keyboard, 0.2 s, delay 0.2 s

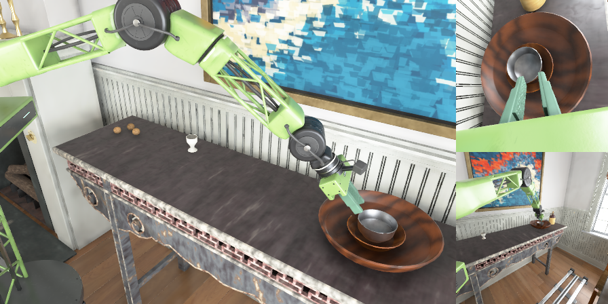R 341 572 729, 62 77 -14, -39 14 -91, 24. Base. Camera 688, 0 48 87, 100 1 0

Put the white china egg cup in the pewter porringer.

> a23 f1 w24 q1 z40
